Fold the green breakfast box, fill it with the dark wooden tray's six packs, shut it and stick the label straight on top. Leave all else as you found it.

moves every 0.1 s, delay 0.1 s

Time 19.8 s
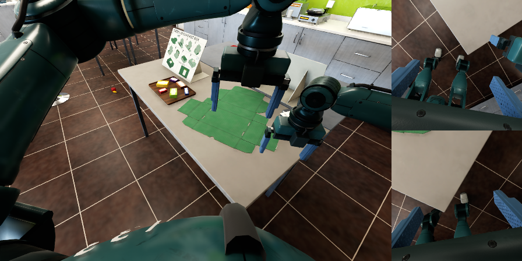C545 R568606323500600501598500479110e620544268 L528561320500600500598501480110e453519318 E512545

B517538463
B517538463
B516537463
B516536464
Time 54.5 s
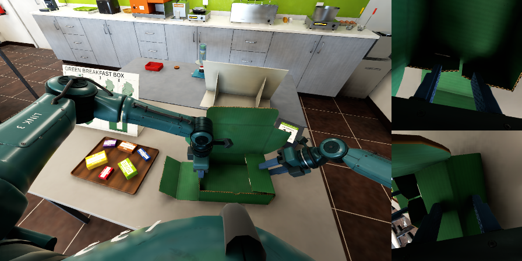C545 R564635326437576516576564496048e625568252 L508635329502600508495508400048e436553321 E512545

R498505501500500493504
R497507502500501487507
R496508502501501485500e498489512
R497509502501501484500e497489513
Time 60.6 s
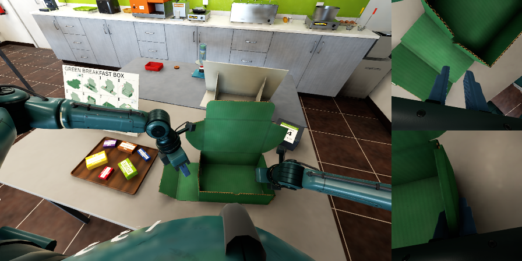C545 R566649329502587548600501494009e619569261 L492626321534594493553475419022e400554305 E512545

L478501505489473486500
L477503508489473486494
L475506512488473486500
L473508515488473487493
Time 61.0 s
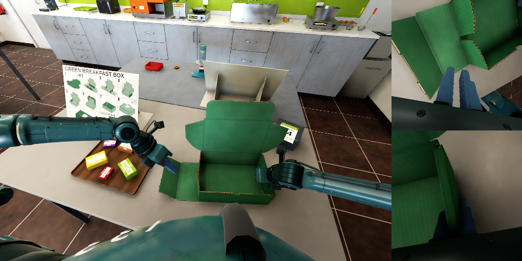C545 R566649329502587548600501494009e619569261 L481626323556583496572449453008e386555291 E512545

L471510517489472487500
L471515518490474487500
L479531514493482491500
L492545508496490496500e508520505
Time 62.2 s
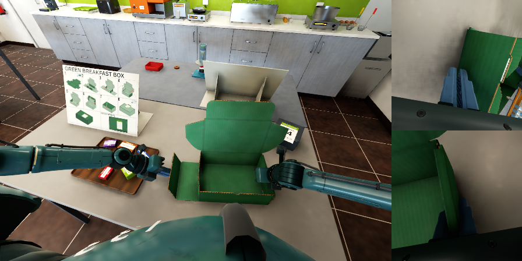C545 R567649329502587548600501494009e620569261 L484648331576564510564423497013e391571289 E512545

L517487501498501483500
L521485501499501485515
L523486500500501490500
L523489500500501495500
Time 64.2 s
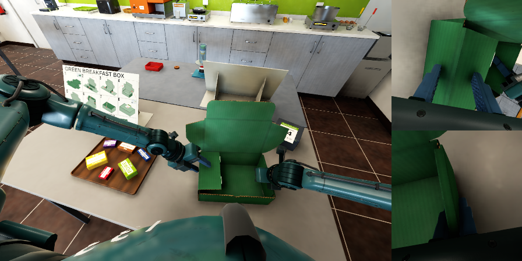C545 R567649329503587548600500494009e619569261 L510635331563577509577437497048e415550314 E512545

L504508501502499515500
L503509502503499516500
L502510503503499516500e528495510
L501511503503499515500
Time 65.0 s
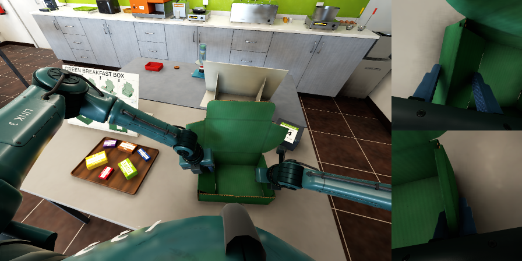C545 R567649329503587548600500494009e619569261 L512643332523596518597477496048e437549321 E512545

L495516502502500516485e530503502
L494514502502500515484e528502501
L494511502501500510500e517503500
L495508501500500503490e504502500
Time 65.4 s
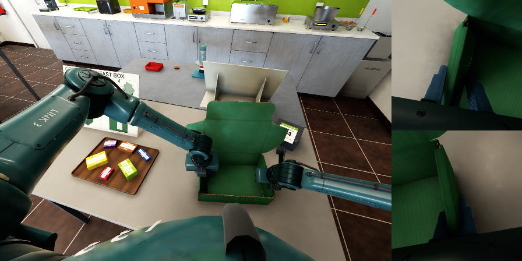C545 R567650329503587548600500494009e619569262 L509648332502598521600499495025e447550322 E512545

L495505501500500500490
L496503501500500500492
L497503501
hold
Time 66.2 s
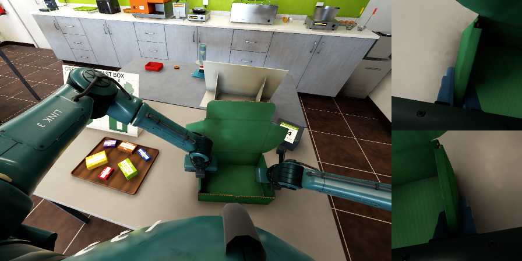C545 R567649329503587548600500494009e619569261 L508649332501598521600500495009e447550321 E512545

hold
hold
hold
hold
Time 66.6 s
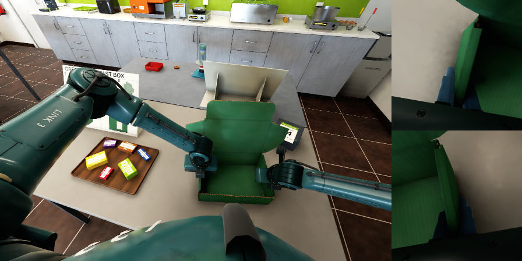C545 R567649329503587548600500494009e619569261 L508649332501598521600500495009e447550321 E512545

L500502501505500500507e496507499
L500503502511500499500e496511499
L500504503515500499500
L500505503514500500507
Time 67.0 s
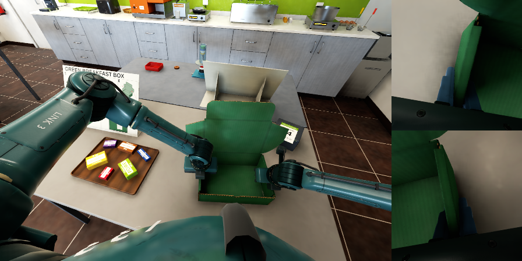C545 R567649329503587548600500494009e619569261 L508648333502595531600500496010e446552321 E512545

L500505504514500500500e500516497
L500506504513500499500e497521496
L500510503508500500500e499519496
L500516502e503515497
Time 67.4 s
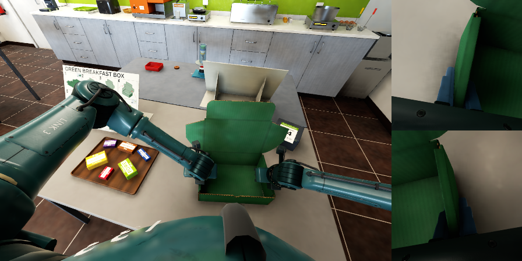C545 R567649329503587548600500494009e619569261 L508649334502589546600500496010e445558320 E512545

L499521501
R501508500 L499525500503501500500
L499525500
R501502502500500500500 L501502502500500500507
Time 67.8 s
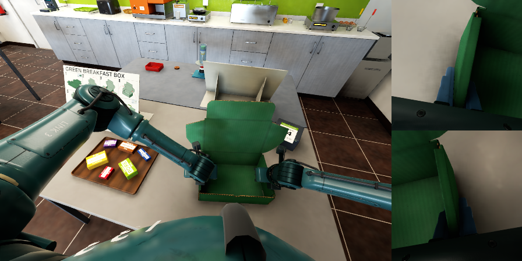C545 R567649330503587548600500494009e619569262 L508650334502589546600500496010e446559321 E512545

L501502502500500500500
R501502502
L500504500
hold
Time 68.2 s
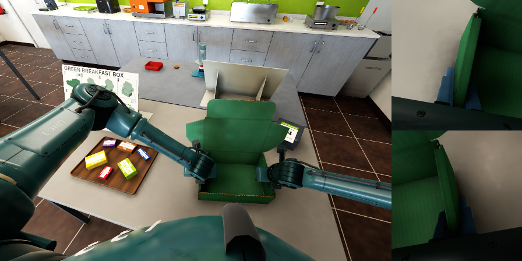C545 R567649329503588548600500493009e619569261 L508649334502589545600500496010e444558320 E512545

L500504500501500500509
L500506500503500500500
L500509499506501501500
L499510498506501501500
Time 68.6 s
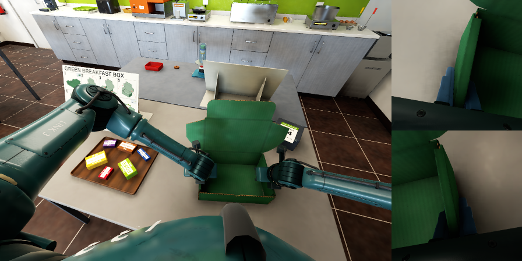C545 R567649329503588548600500493009e619569261 L508649334502588548600500496010e445559320 E512545

hold
hold
hold
hold
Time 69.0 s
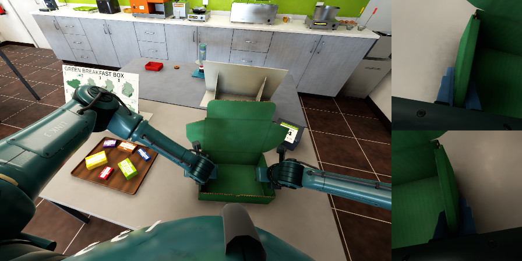C545 R567649329503588548600500493009e619569261 L508649335502587549600500496010e445559320 E512545

hold
hold
hold
hold
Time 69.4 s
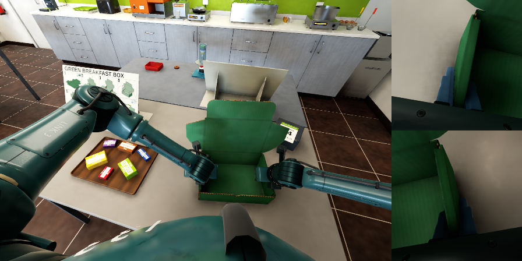C545 R567649329503588548600500493009e619569261 L508649335502587549600500496010e445559320 E512545

hold
hold
R500508500501499500508
R500514501
R500519501
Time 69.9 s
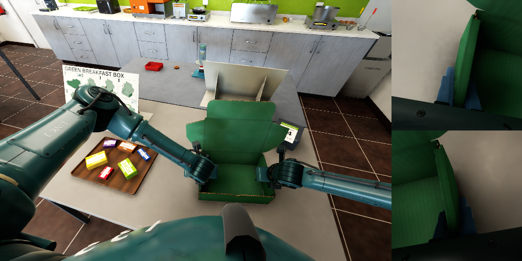C545 R567650330503588548600500493010e619569262 L508649335502587549600500496010e445559320 E512545

R500523500502499500500
R501524500502499500508
hold
hold
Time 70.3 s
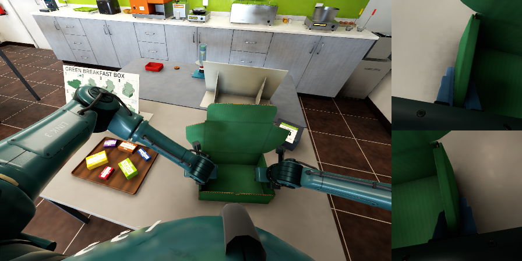C545 R567650330503588547600500494010e619570262 L508649335502587549600500496010e446559321 E512545

hold
hold
R501524501
hold
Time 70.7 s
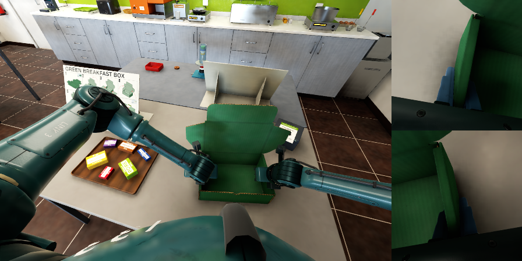C545 R567650330503588547600500494010e619570263 L508649335502587549600500496010e446559321 E512545

R501525501
R501524501 L500511497
R501520501 L500514498
R500515501 L500518499
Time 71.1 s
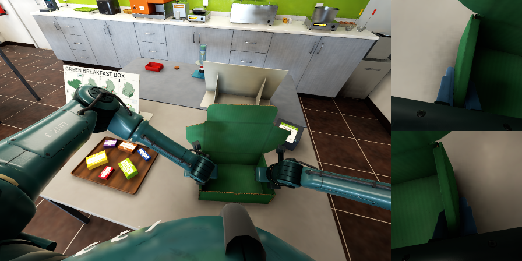C545 R567650330503588547600500494010e619570263 L508649335502587549600500496010e446559321 E512545

R500510502 L500522500503502500500e507512497
R500506502 L500525501
R500505502 L499525502
R501502503499500500500 L501502502499500500500
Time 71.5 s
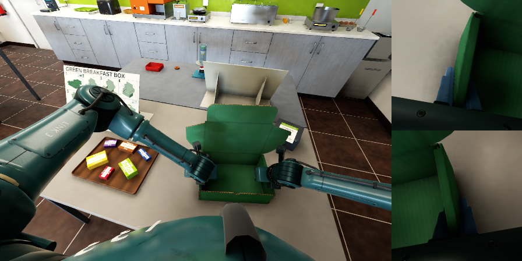C545 R567650330503588548600500494010e619570262 L508650335502588547600500495011e446559321 E512545

R501503502499500500500
hold
L500504500
hold
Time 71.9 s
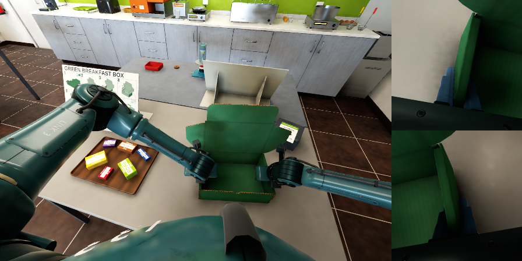C545 R567650330503588547600500493010e619569262 L508649335502589546600500496010e445558320 E512545

hold
R500498500501500500492 L500500500501500500492
R498495500 L498496501
R487495501501502500500 L489495506501503500500
R475498502500505500500 L478497512500505500500
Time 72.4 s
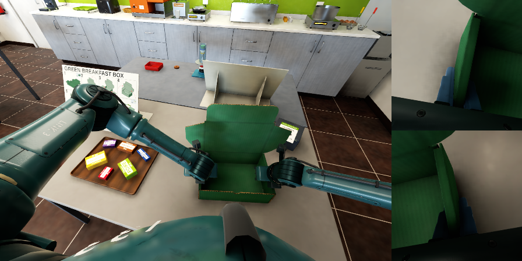C545 R566648329503588548600500493009e618570262 L507648335503588547600500495010e442557320 E512545

R469500503499506500500 L472500515500507500500e468496497
R468501503500506500500 L473501515500507500500e467498495
R469501502500506500500 L474500515500507500500
R471501502500506501500e477508517 L477501513500506500500e473498493
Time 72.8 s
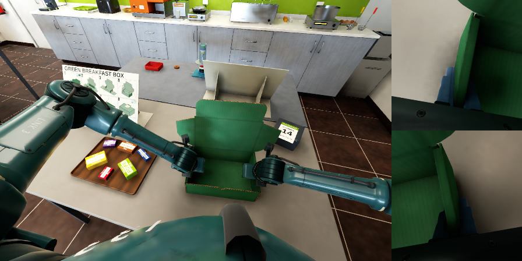C545 R553648330508588547599500483009e609575269 L495648342507588547599500485009e428555318 E512545

R482506502 L486505508500504500500e482505494
R493509501500501500500 L497509502e494511496
R499508500 L502507499e499509498
hold
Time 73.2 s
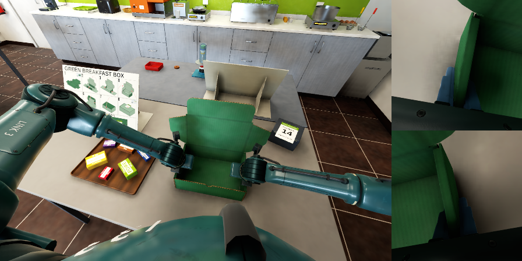C545 R547650331510588546598500479009e605577273 L489650345508589546598501481009e423557316 E512545

hold
hold
R499502500501500500513 L503502499501500499513
R499497499501500500517 L503497499501500499517
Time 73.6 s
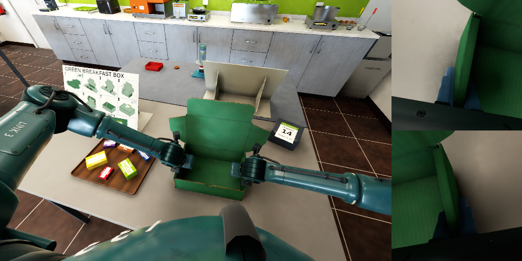C545 R547650331510588546598500479014e605577273 L489649345508589546598501481013e423557316 E512545

R500481498 L502482497
R500463497501500500507 L500464496501500500509
R499455496e510479503 L499455496e489472500
R501457496500499500500e510478502 L496458496500501500505e488471498
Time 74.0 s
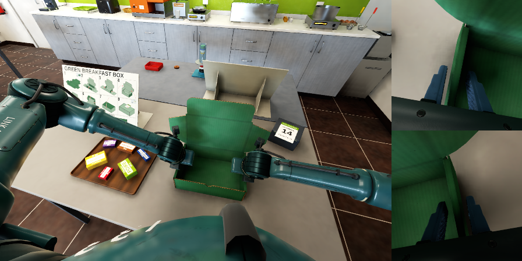C545 R547636330509588547598501479030e608571273 L489636343509588546598500481031e419549316 E512545

R507464500503489501500e521478490 L479471499498506502500
R514473504506479503500e531478477 L458484502495510504507
R518479505507473504500 L445496503493513504500e449490470
R520482506508471504500 L440502503492515505507e449501463
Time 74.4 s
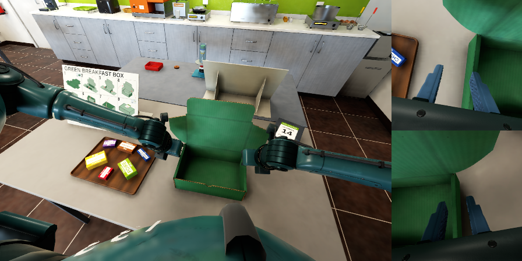C545 R552623331493585553600505506030e619561264 L473628344510591539595503467043e403541308 E512545

R519484505508470504500 L438506503492516506500e454507462
R519484505508471505500 L439506504493515506506e463505465
R517486504508475504500 L447506504494513505500e474500473
R515487503507478503500 L454505504495512504500
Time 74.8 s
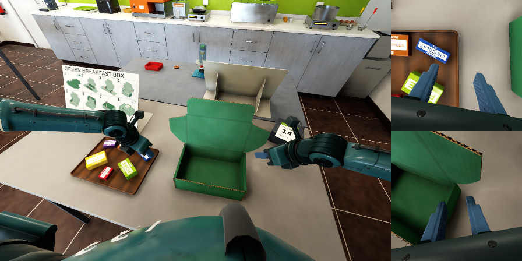C545 R560617332465577553588508547030e629552251 L448630345510596526585505447056e387542293 E512545

R514489503506480503500 L458504503495511504507e486504481
R514489504506481502500 L459504503495510504500
R512489503505481502500 L459504502495510504500
R511489503505480503500e501513493 L458503502495511505507
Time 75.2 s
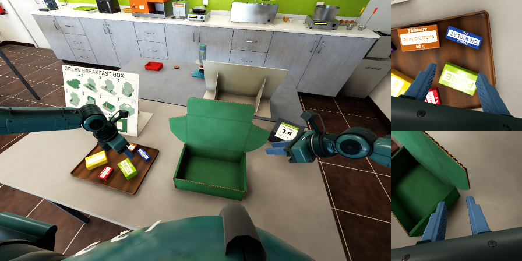C545 R565611334447571546570506571030e631549247 L429632346508598517575505434063e381543285 E512545

R510488506506477503500e498518499 L450505503494513505500
R508485510508473503500e493516512 L442506504493514506507
R504481514509470504500e488512524 L436506504493515506500
R502481515508471504500 L439505504493515506500
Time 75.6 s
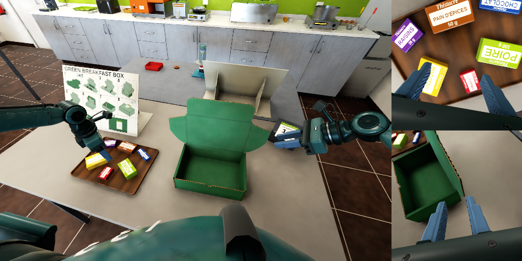C545 R569605338428563528537501593030e629556251 L405634348503600505560503420077e379544282 E512545

R500488510505481503500 L460503502495510504500
R500496503502493501500 L487501501
hold
hold
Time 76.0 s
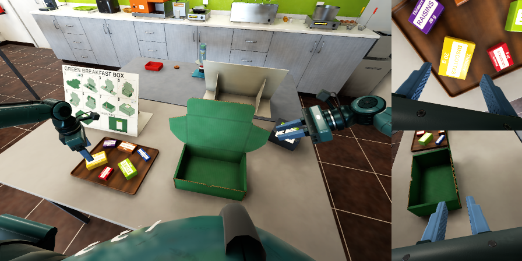C545 R569601340422560518520497598030e625558257 L395634348500600501553501415077e379544282 E512545

hold
hold
R499500501 L500500500
hold
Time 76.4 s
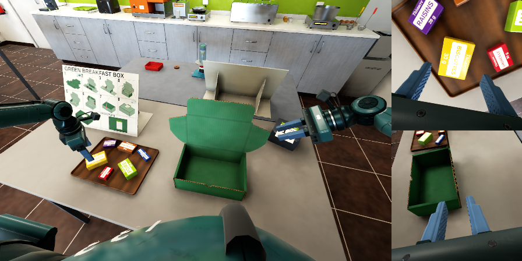C545 R569601340422560518521497598030e625558257 L395634348500600501553501415077e379544282 E512545

hold
hold
L501514502
L503528504
L503533503
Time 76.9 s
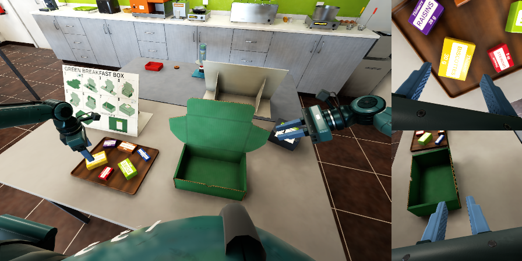C545 R569601341422560518521497598030e625558257 L395639349500600501553501415077e381546286 E512545

L501531502
L500524500
L500516500
L500508500
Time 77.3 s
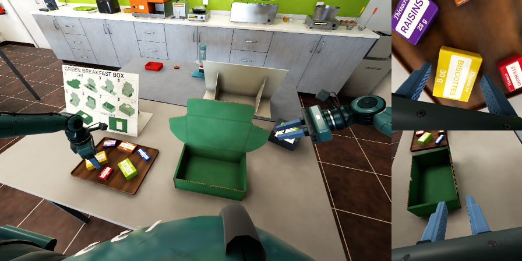C545 R569601340422560518521497598030e625558257 L396651350500600501553500415077e385550290 E512545

hold
hold
L500500500500499500495
L500500500
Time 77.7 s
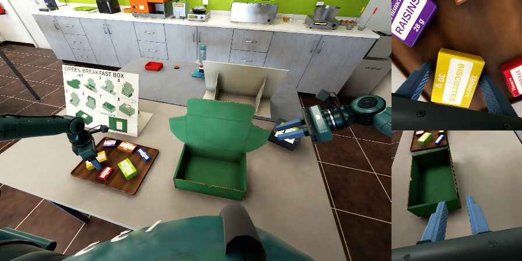C545 R569601340422560518521497598030e625558257 L396652350500600501553501415076e385551290 E512545

L500500500500500500495
hold
L500500500500500500495
hold
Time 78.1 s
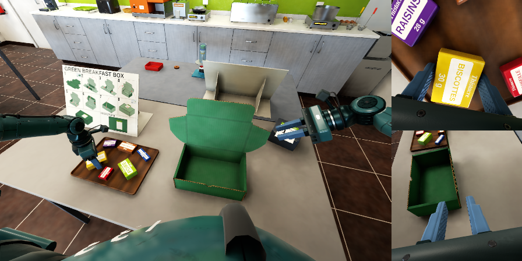C545 R569601340422560518521497598030e625558257 L396652350500600501553501415063e385551290 E512545

L500500500500500500495
hold
L500500500500500500495
hold
L500500500500500500495
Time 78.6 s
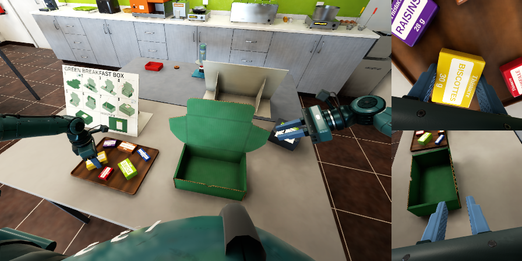C545 R569601340422560518521497598030e625558257 L396652350500600501553501415057e385551290 E512545

hold
hold
L500500500500500500505
hold
L499499500
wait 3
L508479499500499500500e494487493
L518460498500496500500e490481489
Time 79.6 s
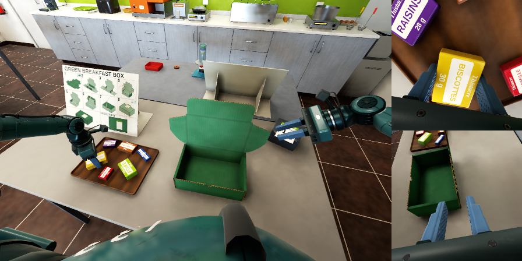C545 R569601340422560518521497598030e625558257 L396651349500600501553500415057e384549289 E512545

L534464496500493500500e494485493
L549481494499490500500e503491505
L557489494499488500500
L558491493500487500500
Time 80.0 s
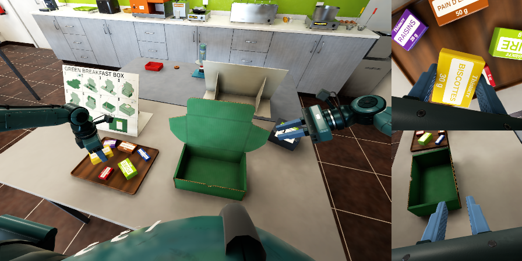C545 R569601340422560518521497598030e625558257 L413638348499600501563501423057e384544290 E512545

L557491493500487499500
L557491494500488499500
L557491494499488499500e522495525
L557491493499487500500e526494526
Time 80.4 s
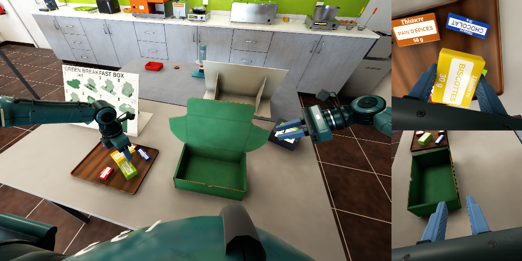C545 R569601340422560518521497598030e625558257 L438634345500600501577501436057e392543299 E512545

R500500500 L557491493500487500500e528496525
L557491494500487499500e530499524
L556491494500488499500e535497524
L556491494500488500500
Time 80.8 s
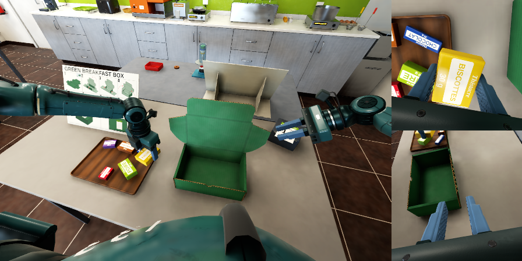C545 R569601340422560518521497598030e625558257 L463630342500600501588501452057e406541310 E512545

L557490495500487500500
L556491494500487500500
L556493494500488499500
L554498495500488499500e544502513
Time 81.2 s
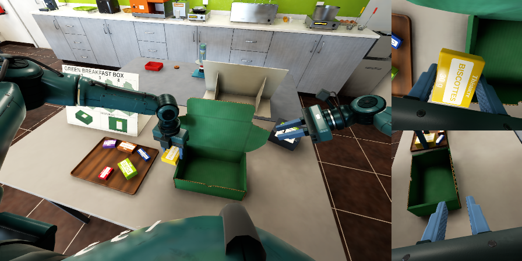C545 R569601340422560518521497598030e625558257 L488626339499600501595501469057e424542318 E512545

L539519496500491500500e539511509
L521542498500496500500e527524504
L507554500500499499500e516531500
L500555500e513532498
